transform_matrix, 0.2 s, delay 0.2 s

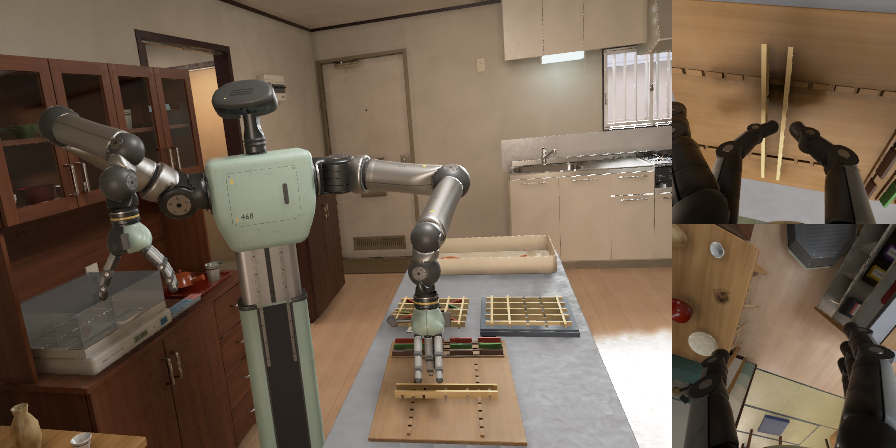R 445 -328 356, 0 0 -100, 0 100 0, 126, tips 0 -75 145, 23 74 147, 0 74 147, -23 74 147. L 538 303 70, 10 -5 -99, -90 41 -11, 12, tips 0 15 145, 23 -102 129, 0 -14 147, -23 -102 130. Base. Camera 1659 -128 687, -96 20 -20, 23 97 -11
right matrix: -1.000 0.000 -0.002 0.445 0.000 1.000 0.001 -0.328 0.002 0.001 -1.000 0.356; gripper: 0.126; thumb: 0.000 -0.075 0.145; index: 0.023 0.074 0.147; middle: 0.000 0.074 0.147; ring: -0.023 0.074 0.147
left matrix: -0.417 -0.903 0.101 0.538 -0.909 0.414 -0.049 0.303 0.002 -0.112 -0.994 0.070; gripper: 0.012; thumb: 0.000 0.015 0.145; index: 0.023 -0.102 0.129; middle: 0.000 -0.014 0.147; ring: -0.023 -0.102 0.130
base: 0.000 0.000 0.000

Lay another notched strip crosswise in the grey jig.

right matrix: -1.000 -0.001 -0.001 0.445 -0.001 1.000 0.001 -0.327 0.001 0.001 -1.000 0.356
left matrix: -0.425 -0.900 0.099 0.540 -0.905 0.422 -0.049 0.299 0.003 -0.111 -0.994 0.062; thumb: 0.000 0.016 0.145; middle: 0.000 -0.013 0.146
